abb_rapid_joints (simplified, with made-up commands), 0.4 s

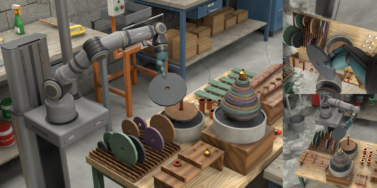R joints -22 43 64 72 -71 101 -68, 409 314 284, 80 -53 -29, -24 16 -96, 4, tips 16 31 105, 17 49 105, 3 47 105. Torso joints 579. Base. Camera 1501 -949 1089, -62 63 -47, 73 68 -4
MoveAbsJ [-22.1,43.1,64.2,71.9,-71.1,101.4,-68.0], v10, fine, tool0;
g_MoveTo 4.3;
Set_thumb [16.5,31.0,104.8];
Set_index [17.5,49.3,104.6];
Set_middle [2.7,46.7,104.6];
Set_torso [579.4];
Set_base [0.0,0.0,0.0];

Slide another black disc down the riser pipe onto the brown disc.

MoveAbsJ [-34.6,42.9,55.5,81.4,-90.2,96.9,-66.4], v150, fine, tool0;
g_MoveTo 0.0;
Set_thumb [16.4,64.1,85.8];
Set_index [16.4,28.1,93.9];
Set_middle [3.9,36.4,99.3];
Set_base [0.1,-0.1,0.0];
